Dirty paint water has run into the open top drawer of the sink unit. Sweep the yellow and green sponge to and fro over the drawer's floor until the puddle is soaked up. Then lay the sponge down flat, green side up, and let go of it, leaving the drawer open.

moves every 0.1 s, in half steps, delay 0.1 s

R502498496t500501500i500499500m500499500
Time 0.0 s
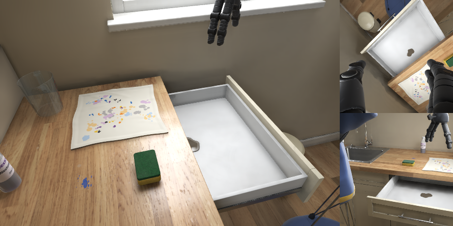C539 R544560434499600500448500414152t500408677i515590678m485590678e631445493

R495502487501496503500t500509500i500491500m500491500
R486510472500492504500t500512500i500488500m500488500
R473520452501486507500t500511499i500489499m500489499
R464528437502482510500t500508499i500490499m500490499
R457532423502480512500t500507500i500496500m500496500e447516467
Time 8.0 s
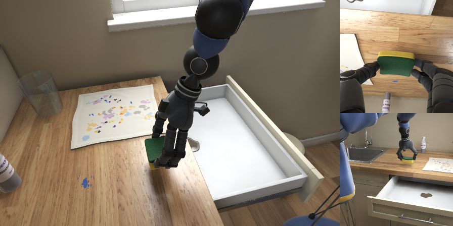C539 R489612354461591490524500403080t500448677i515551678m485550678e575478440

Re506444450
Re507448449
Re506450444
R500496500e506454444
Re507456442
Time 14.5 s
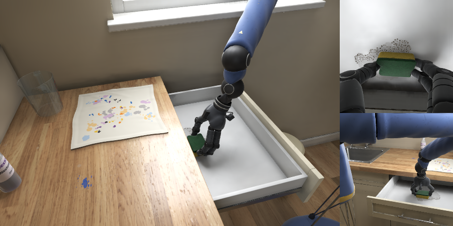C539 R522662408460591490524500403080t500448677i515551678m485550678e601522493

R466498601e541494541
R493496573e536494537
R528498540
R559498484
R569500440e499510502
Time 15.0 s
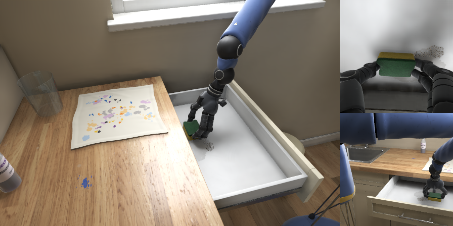C539 R522662427460591490524500403080t500448677i515551678m485550678e612519503

R560500406e472510475
R544500392
R527498390
R518494392e445516444
R500460409e448484449
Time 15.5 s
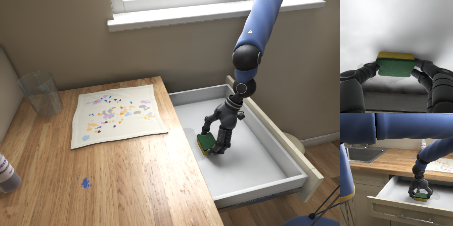C539 R534662403460591490524501403081t500448677i515551678m485550678e605522497

R489424428e460452457
R476396449e472432469
R473388462e482424475
R469392471e491424481
R466398477e494430482
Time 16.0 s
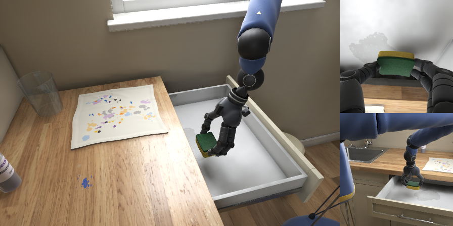C539 R529640388460591490524500403080t500448677i515551678m485550678e595510486

R477434488e497456488
hold
R501498498
hold
hold
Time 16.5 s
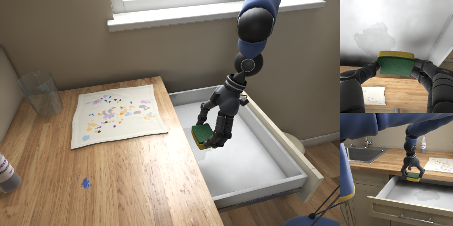C539 R526630386460591490524500403080t500448677i515551678m485550678e594499483

hold
R501476487
R500454478
R493434465
R483428454501500498500e484452465
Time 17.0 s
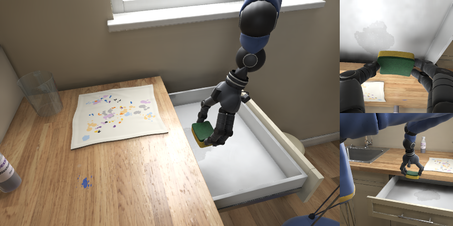C539 R525624384460591490524500403080t500448677i515551678m485550678e594497482

R460436442e474456450
R440452437e465474439
R425474436500500500500e459496437
R417490439e459508437
R413500439
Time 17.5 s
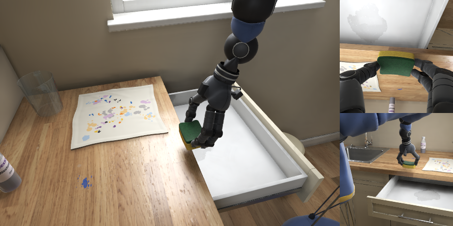C539 R512612369461592490524500403080t500448677i515551678m485550678e587488469

R415502440
R414502437
R417508441e461526427
R428520450e467528434
R440532462e473532445
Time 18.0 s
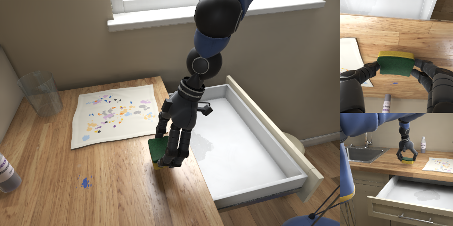C539 R487614353462592490524500403080t500448677i515551678m485550678e574494446

R459540474e481540464
R475538487
R489532495
R494520498
R499510497
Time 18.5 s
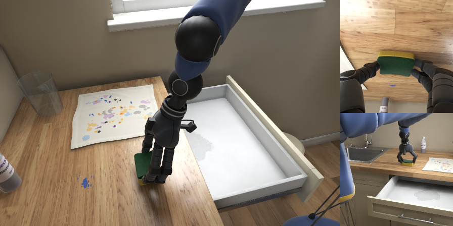C539 R480623349461592490524500403080t500448677i515551678m485550678e571500440

hold
hold
hold
hold
R500500500
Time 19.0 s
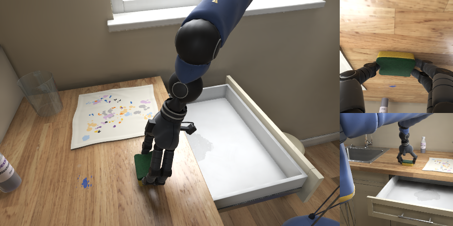C539 R480624349461591490524500403080t500448677i515551678m485550678e570502439

hold
hold
hold
Rt500491499i500509500m500510500
R501496498t500480499i500520500m500521500
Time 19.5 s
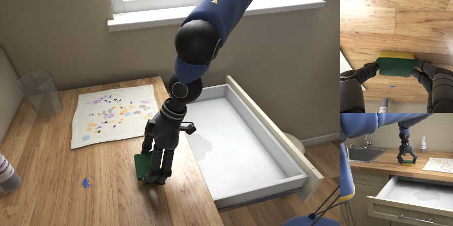C539 R480624349461591490524500403081t500447677i515551678m485550678e570502439

Rt500472497i500531498m500532498
R503492499t500471498i500528499m500528499
R504486500t500480501i500516501m500516501
R504476500t500491502i500509501m500509501
R508460501t500499502i500505500m500505500
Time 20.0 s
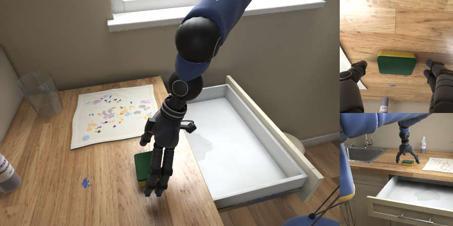C539 R480622350461591490524500403152t500410676i515587678m485587678e571501440

R514444502t500497500i500503500m500503500e510464513
R526426505t500497500e514448517
R536418507t500498499
R542422509
R540430508
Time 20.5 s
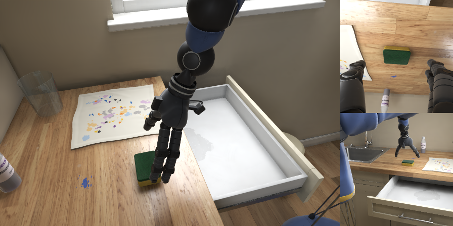C539 R486606351460591490524500403152t500408677i515591678m485591678e574490444

R534442508
R528456505
R516472503e509480508
hold
hold
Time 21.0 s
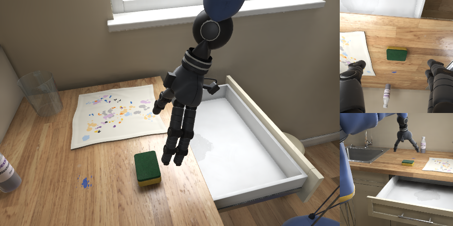C539 R493594353460591490524500403152t500408676i515591678m485591678e578481450

hold
hold
hold
R503498497
hold
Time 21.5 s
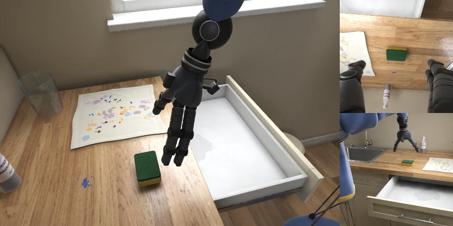C539 R493594353461591490524500403152t500408676i515591678m485591678e578480449

R502498496
hold
hold
hold
hold
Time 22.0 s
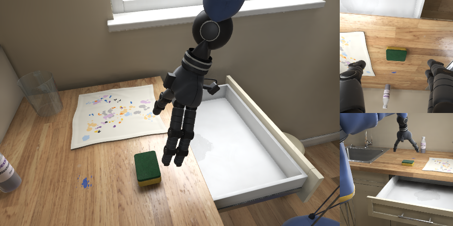C539 R493594353461591490524500403152t500408676i515591678m485591678e578480449

hold
hold
hold
hold
hold
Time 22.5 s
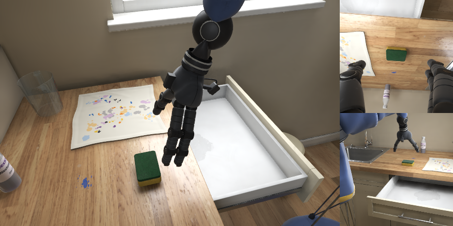C539 R493594353461591490524500403152t500408676i515591678m485591678e578480449

hold
hold
hold
hold
hold
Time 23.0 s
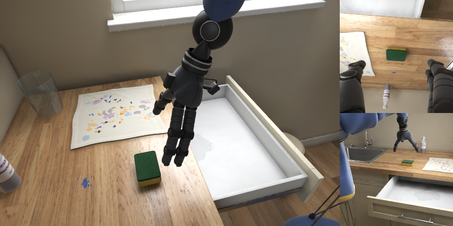C539 R493594353461591490524500403152t500408676i515591678m485591678e578480449

hold
